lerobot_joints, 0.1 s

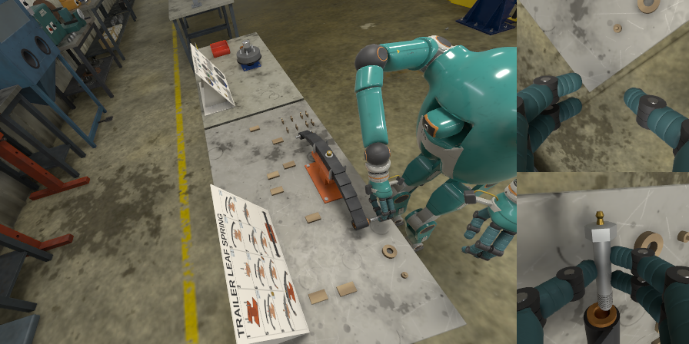R joints 129 20 -118 88 -48 23 157, 443 170 66, 2 47 -88, 0 88 47, 7, tips 0 -12 144, 12 12 146, -12 12 146. L joints 90 111 -54 132 -81 86 -86, 388 372 254, 28 13 -95, -64 -71 -28, 35, tips 0 27 146, 12 -25 147, -12 -25 147. Torso joints 442. Base. Camera 840 476 864, -4 -64 -77, -95 26 -17
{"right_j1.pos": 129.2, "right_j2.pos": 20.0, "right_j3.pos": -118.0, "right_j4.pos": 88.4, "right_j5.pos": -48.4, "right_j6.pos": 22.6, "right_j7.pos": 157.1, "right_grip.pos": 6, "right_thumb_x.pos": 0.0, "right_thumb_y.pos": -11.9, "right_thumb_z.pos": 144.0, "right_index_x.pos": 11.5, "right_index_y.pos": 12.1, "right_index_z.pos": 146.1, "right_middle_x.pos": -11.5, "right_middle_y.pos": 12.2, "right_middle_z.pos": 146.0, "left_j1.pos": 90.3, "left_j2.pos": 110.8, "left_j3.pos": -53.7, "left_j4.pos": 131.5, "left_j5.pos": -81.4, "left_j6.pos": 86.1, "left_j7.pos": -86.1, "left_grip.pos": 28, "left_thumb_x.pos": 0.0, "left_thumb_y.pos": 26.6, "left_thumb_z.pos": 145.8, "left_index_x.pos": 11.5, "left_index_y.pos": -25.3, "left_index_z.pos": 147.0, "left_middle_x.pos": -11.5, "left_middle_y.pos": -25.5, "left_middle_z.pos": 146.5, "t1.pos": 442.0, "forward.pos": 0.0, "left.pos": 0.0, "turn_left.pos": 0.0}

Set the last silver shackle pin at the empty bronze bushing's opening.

{"right_j1.pos": 128.3, "right_j2.pos": 20.3, "right_j3.pos": -117.9, "right_j4.pos": 87.7, "right_j5.pos": -48.5, "right_j6.pos": 22.9, "right_j7.pos": 156.3, "right_grip.pos": 0, "right_thumb_x.pos": 0.0, "right_thumb_y.pos": 17.1, "right_thumb_z.pos": 126.9, "right_index_x.pos": 11.5, "right_index_y.pos": -13.8, "right_index_z.pos": 132.1, "right_middle_x.pos": -11.5, "right_middle_y.pos": -13.7, "right_middle_z.pos": 132.9, "left_j1.pos": 90.3, "left_j2.pos": 110.8, "left_j3.pos": -53.6, "left_j4.pos": 131.5, "left_j5.pos": -81.4, "left_j6.pos": 86.1, "left_j7.pos": -86.1, "left_grip.pos": 28, "left_thumb_x.pos": 0.0, "left_thumb_y.pos": 25.9, "left_thumb_z.pos": 145.8, "left_index_x.pos": 11.5, "left_index_y.pos": -24.5, "left_index_z.pos": 147.0, "left_middle_x.pos": -11.5, "left_middle_y.pos": -25.0, "left_middle_z.pos": 146.5, "t1.pos": 442.0, "forward.pos": 0.2, "left.pos": 0.0, "turn_left.pos": 0.0}
